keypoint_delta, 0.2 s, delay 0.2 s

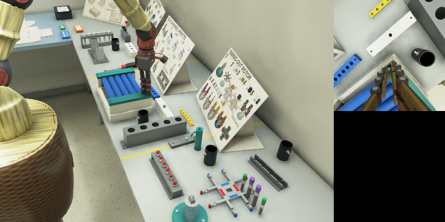R -70 762 1212, 1 100 -1, -26 0 -97, 8. Base. Camera 886, 2 59 81, 100 -3 0

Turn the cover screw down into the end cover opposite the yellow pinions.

R504500504514500481484500521 B500500500
